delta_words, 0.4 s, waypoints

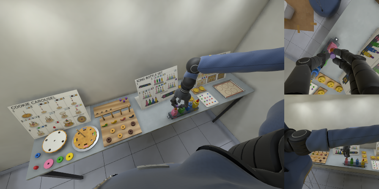R 279 720 482, 0 100 0, -81 0 59, 7, tips 0 -15 176, 15 14 178, -15 14 178. Base. Head -15 50. Camera 884, 0 77 64, 100 0 0

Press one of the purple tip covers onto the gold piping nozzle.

R left 1 down 24 near 1 tipaway 0 close 7t500518492i500485494m500486495 B500500500 E501500
